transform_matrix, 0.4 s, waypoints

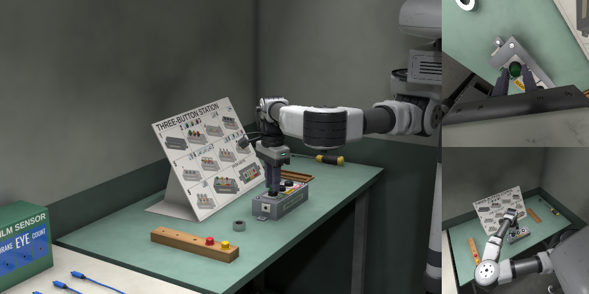R 596 103 83, -1 -1 -100, 86 -51 0, 27. Camera -208 1552 675, 54 -80 -28, -83 -56 -1
matrix: 0.507 0.862 -0.009 0.596 0.862 -0.508 -0.006 0.103 -0.010 -0.005 -1.000 0.083; gripper: 0.027

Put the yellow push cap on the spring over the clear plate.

matrix: 0.507 0.862 -0.009 0.596 0.862 -0.507 -0.006 0.103 -0.010 -0.005 -1.000 0.091; gripper: 0.033
